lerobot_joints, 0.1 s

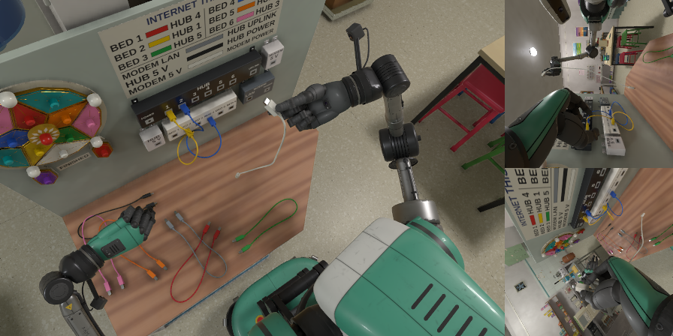R joints 101 32 -31 97 104 -76 154, 463 -3 596, 2 96 28, 41 24 -88, 1, tips 17 37 124, 17 59 126, 7 46 62, -10 43 56, -22 42 50. L joints 44 66 -1 92 -43 81 74, 514 311 330, 66 -53 -53, 40 85 -35, 17, tips 15 -24 124, 15 -69 126, 7 -44 74, -10 -40 66, -22 -39 59. Torso joints 191. Base. Camera 237 261 1099, 28 -29 -92, -55 -83 9
{"right_j1.pos": 100.6, "right_j2.pos": 31.9, "right_j3.pos": -30.8, "right_j4.pos": 97.1, "right_j5.pos": 103.9, "right_j6.pos": -76.4, "right_j7.pos": 154.4, "right_grip.pos": 1, "right_thumb_x.pos": 16.7, "right_thumb_y.pos": 36.6, "right_thumb_z.pos": 124.5, "right_index_x.pos": 17.0, "right_index_y.pos": 58.5, "right_index_z.pos": 126.2, "right_middle_x.pos": 6.7, "right_middle_y.pos": 45.7, "right_middle_z.pos": 62.2, "right_ring_x.pos": -9.8, "right_ring_y.pos": 43.3, "right_ring_z.pos": 55.6, "right_little_x.pos": -22.3, "right_little_y.pos": 41.7, "right_little_z.pos": 50.2, "left_j1.pos": 43.6, "left_j2.pos": 66.5, "left_j3.pos": -0.8, "left_j4.pos": 92.0, "left_j5.pos": -43.1, "left_j6.pos": 80.6, "left_j7.pos": 73.8, "left_grip.pos": 18, "left_thumb_x.pos": 15.3, "left_thumb_y.pos": -24.3, "left_thumb_z.pos": 124.2, "left_index_x.pos": 15.4, "left_index_y.pos": -69.4, "left_index_z.pos": 125.7, "left_middle_x.pos": 6.5, "left_middle_y.pos": -44.0, "left_middle_z.pos": 74.3, "left_ring_x.pos": -10.0, "left_ring_y.pos": -40.0, "left_ring_z.pos": 65.7, "left_little_x.pos": -21.8, "left_little_y.pos": -39.0, "left_little_z.pos": 59.0, "t1.pos": 190.5, "forward.pos": 0.0, "left.pos": 0.0, "turn_left.pos": 0.0}

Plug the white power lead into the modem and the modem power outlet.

{"right_j1.pos": 100.6, "right_j2.pos": 31.9, "right_j3.pos": -30.8, "right_j4.pos": 97.2, "right_j5.pos": 103.9, "right_j6.pos": -76.4, "right_j7.pos": 154.4, "right_grip.pos": 0, "right_thumb_x.pos": 18.3, "right_thumb_y.pos": 50.9, "right_thumb_z.pos": 119.6, "right_index_x.pos": 18.7, "right_index_y.pos": 42.9, "right_index_z.pos": 120.7, "right_middle_x.pos": 6.7, "right_middle_y.pos": 45.7, "right_middle_z.pos": 62.1, "right_ring_x.pos": -9.8, "right_ring_y.pos": 43.4, "right_ring_z.pos": 55.5, "right_little_x.pos": -22.0, "right_little_y.pos": 41.7, "right_little_z.pos": 50.1, "left_j1.pos": 43.5, "left_j2.pos": 66.5, "left_j3.pos": -0.8, "left_j4.pos": 92.1, "left_j5.pos": -43.1, "left_j6.pos": 80.6, "left_j7.pos": 73.8, "left_grip.pos": 18, "left_thumb_x.pos": 15.4, "left_thumb_y.pos": -24.6, "left_thumb_z.pos": 124.2, "left_index_x.pos": 15.3, "left_index_y.pos": -69.2, "left_index_z.pos": 125.7, "left_middle_x.pos": 6.5, "left_middle_y.pos": -43.9, "left_middle_z.pos": 74.3, "left_ring_x.pos": -10.1, "left_ring_y.pos": -40.1, "left_ring_z.pos": 65.3, "left_little_x.pos": -21.4, "left_little_y.pos": -39.1, "left_little_z.pos": 58.7, "t1.pos": 190.5, "forward.pos": 0.0, "left.pos": 0.0, "turn_left.pos": 0.0}
